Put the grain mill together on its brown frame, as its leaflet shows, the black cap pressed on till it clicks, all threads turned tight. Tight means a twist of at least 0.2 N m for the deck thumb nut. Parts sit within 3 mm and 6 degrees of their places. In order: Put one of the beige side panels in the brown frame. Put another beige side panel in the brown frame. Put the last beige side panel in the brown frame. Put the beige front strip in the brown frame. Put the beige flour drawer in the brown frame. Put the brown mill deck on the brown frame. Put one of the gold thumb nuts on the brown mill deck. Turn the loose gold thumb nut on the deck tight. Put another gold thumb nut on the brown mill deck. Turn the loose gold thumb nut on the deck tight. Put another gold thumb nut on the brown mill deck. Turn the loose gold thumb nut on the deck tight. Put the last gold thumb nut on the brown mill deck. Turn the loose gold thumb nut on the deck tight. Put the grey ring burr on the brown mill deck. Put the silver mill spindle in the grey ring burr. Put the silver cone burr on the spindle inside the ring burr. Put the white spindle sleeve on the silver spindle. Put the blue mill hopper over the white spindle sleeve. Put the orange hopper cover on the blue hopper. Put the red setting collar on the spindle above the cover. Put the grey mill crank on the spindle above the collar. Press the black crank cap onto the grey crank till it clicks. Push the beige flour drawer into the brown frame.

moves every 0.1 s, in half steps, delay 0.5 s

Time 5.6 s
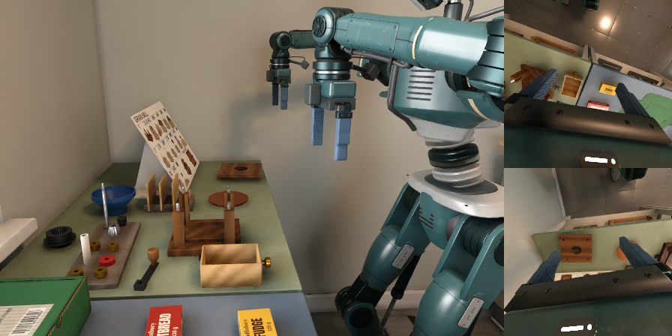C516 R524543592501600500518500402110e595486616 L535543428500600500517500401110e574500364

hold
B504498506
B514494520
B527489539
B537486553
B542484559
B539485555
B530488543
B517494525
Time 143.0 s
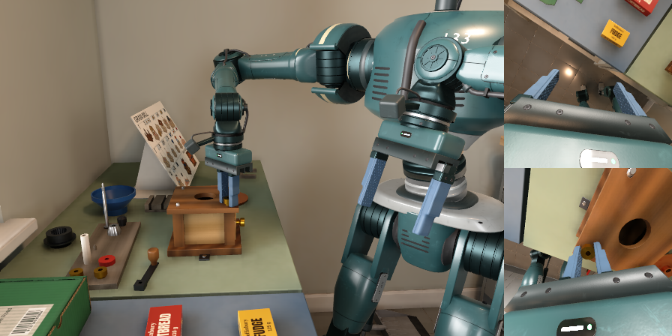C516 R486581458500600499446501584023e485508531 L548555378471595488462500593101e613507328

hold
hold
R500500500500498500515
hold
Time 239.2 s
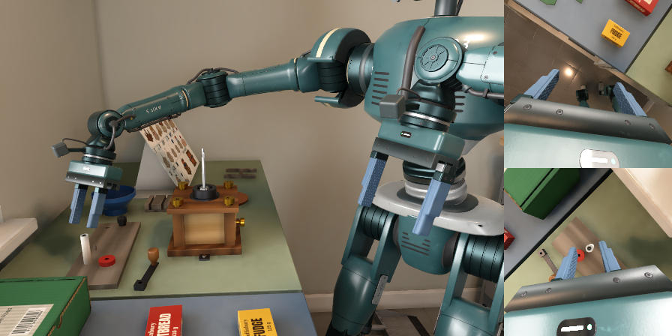C516 R410589439482591462411501545035e475522507 L548555378471595488462500592101e613508328

R500500500
R500500500501500502478
R500500500
hold
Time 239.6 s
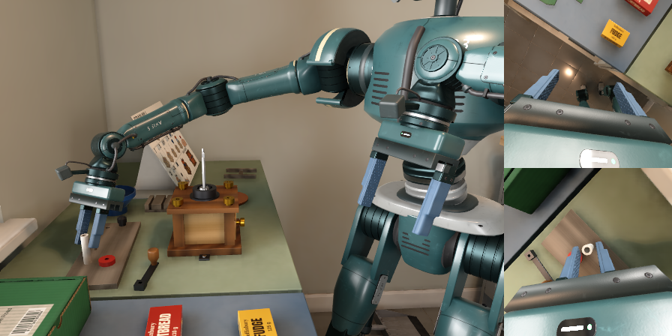C516 R410597439481591462411501545030e476525506 L548555378471595488462500592101e613508328

hold
R500496500
R500474500
R501448502
R509424506500496500500
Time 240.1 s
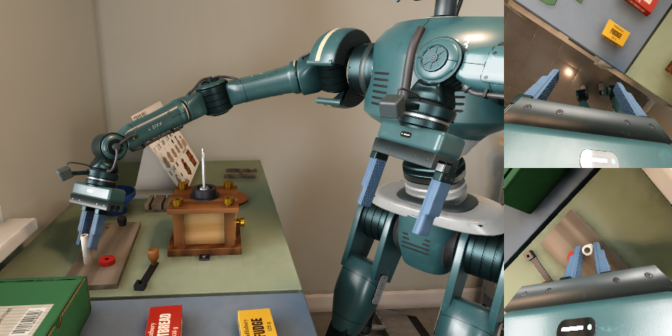C516 R410597439481591462411500545015e476525506 L548555378471595488462500592101e613508328

R521412512499492498500
R535400521499486498500
R551396529500480500500
R566400536500474500500
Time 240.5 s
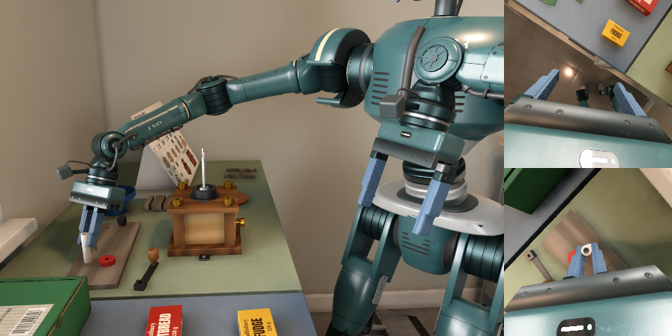C516 R410593439481591462411500545014e475522508 L548555378471595488462500592101e613508328

R575408541500470500500
R582416547500468497500
R588420549500468497500
R591424549499466498500
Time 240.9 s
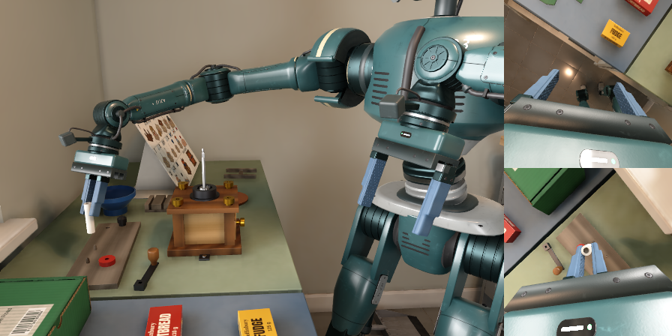C516 R416574442484590461408500538014e478515519 L548555378471595488462500593101e613508328

R594430553500464500500
R595436554502462499500
R598442555500462497500
R595460554500464497500e551492549
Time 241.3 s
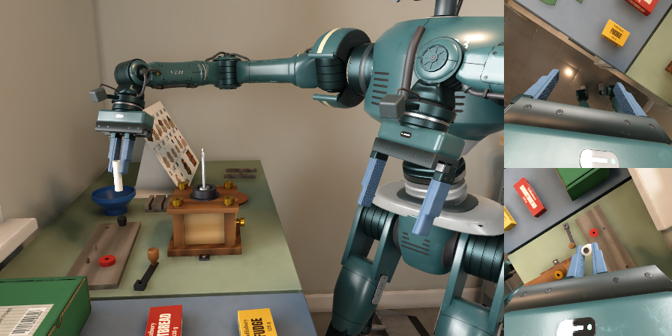C516 R432555451492590458402500518014e486508533 L548555378471595488462500593101e613508328

R590480551500466497500e553498545
R569498539500472497500e546498536
R546506526499482498500e531500522
R522506513500490500500
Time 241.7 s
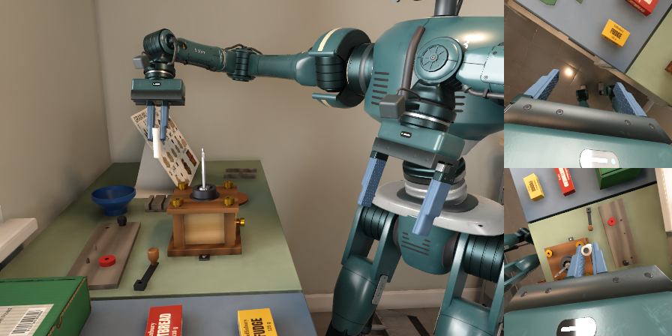C516 R452540462502591458400499492014e497504545 L548555378471595488462500593101e613508328

hold
hold
hold
hold
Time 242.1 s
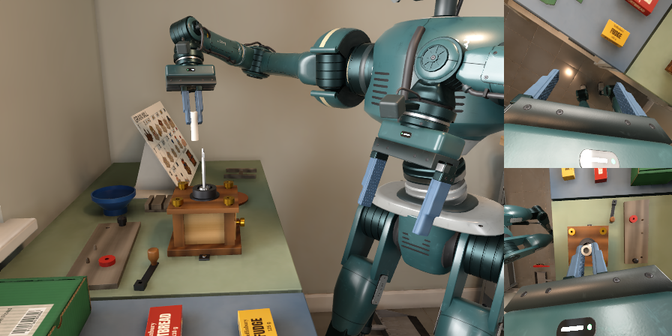C516 R469536471512591459404499471014e506504553 L548555378471595488462500592101e613508328

R500514500
R500528500502500499500
R500530500
R499528498
R500532500
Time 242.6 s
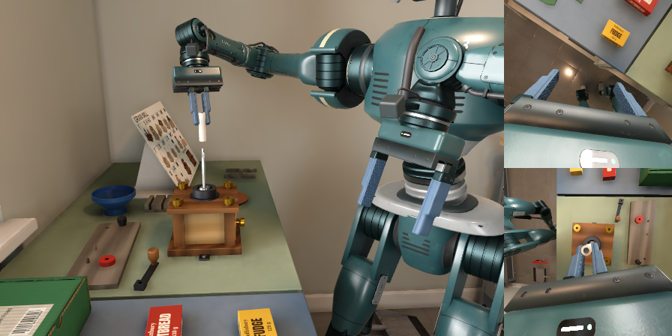C516 R471537472513591460405499469014e507504553 L548555378471595488462500592101e613508328

R500540500
R500548500
R500556500
R500566500
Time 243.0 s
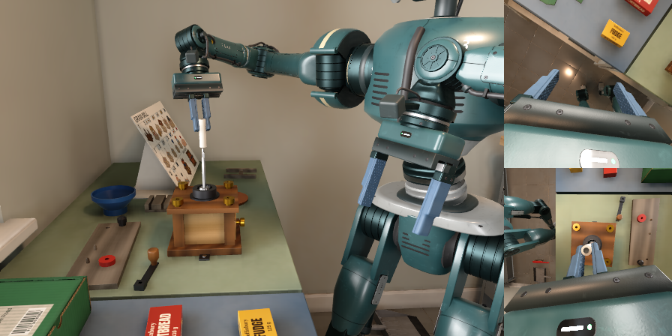C516 R471542472513591461405500468014e508504553 L548555378471595488462500593101e613508328

R500570500
R501558502
R500540500
R500522500
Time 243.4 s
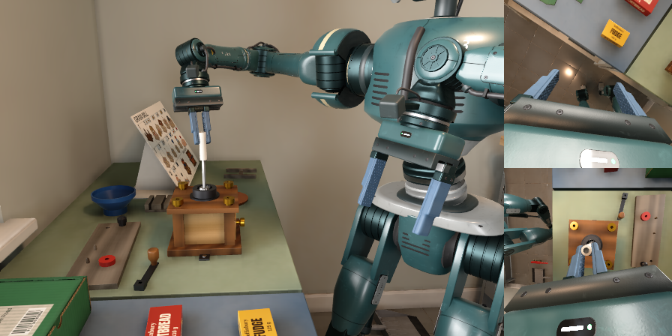C516 R471553472513591461405500469014e508503554 L548555378471595488462500593101e613508328

hold
hold
hold
R500500500
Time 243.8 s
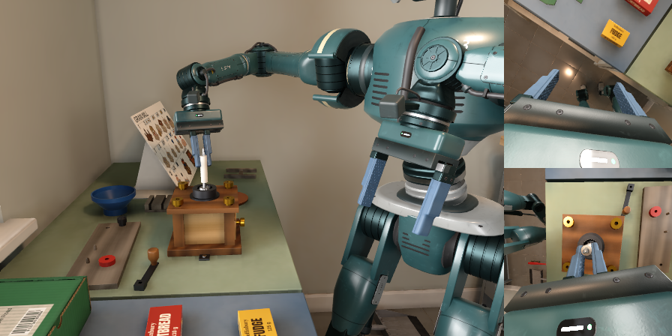C516 R471565472513591460405500469014e508503553 L548555378471595488462500593101e613508328

hold
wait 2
R500500500500500500516
hold
hold
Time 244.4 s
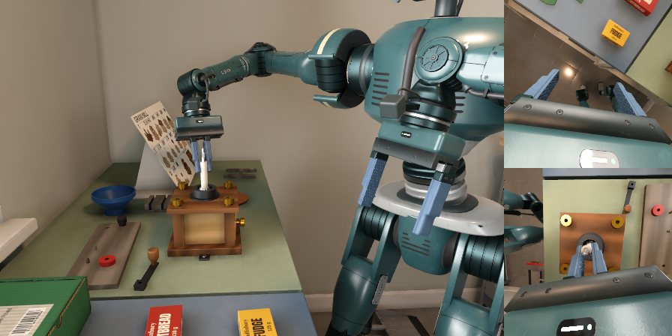C516 R471566472513591460405500469014e507503553 L548555378471595488462500592101e613508328

hold
R500488500
R500456500
R493436518502508503500
R474442559506526511500
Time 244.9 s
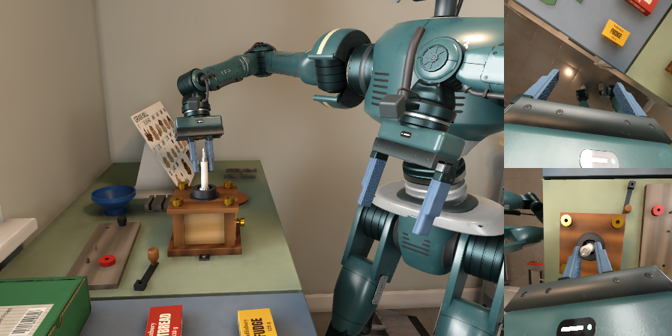C516 R471566472513591460405500469030e507503553 L548555378471595488462500592101e613508328

R449462592510546517500
R420488604517564523500e552486524
R394512596523576525500e518488507
R378532580528582524500e473494487
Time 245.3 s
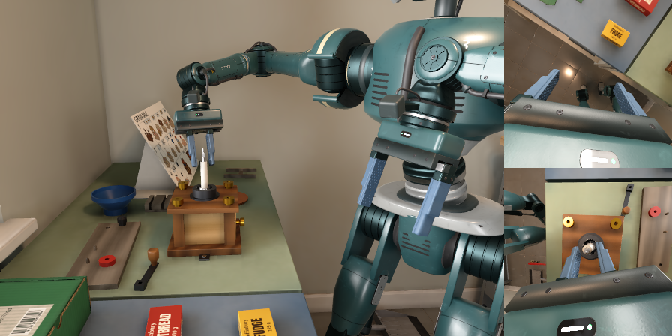C516 R470558473511591461404499471030e509502554 L548555378471595488462500592101e613508328

R374546566531580522500e439504471
R375556553533578518500
R380566536534576512500
R388574513530568507500
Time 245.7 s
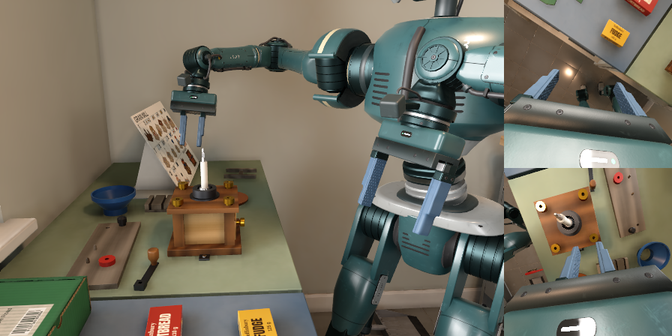C516 R455554494482595473402485512030e519499559 L548555378471595488462500593101e613508328

R400582492526558505500
R418590476522544503500
R440586472516530501500
R466570481510516500500
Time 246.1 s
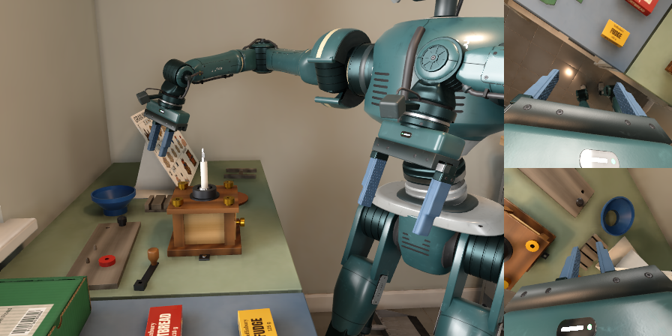C516 R426567507467593515429465561030e502502550 L548555378471595488462500593101e613508328

R484548489506508501500
R495524494
hold
hold
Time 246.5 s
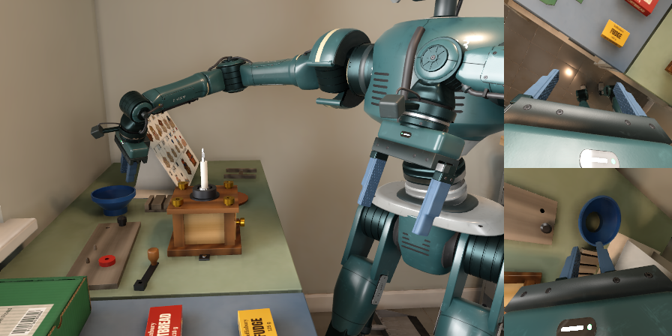C516 R411583504474590535449456573030e483515528 L548555378471595488462500592101e613508328

hold
R496518508
R492536516
R489544518497500500500
